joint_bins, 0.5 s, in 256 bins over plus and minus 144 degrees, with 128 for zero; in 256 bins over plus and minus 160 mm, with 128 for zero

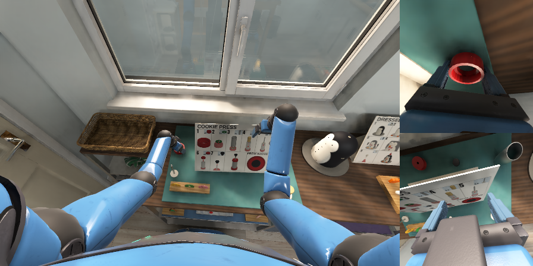R joints 8 21 101 2 -107 -7, 586 -277 275, 26 0 -97, 0 -100 0, 94. L joints 0 26 46 14 -57 -41, 624 175 27, 28 -20 -94, 57 82 0, 71. Torso joints 816. Base. Camera 103 5 932, 58 4 -81, 7 -100 0

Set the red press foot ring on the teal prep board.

128 128 128 128 128 128 255 128 126 135 127 123 129 164 128 128 128 128
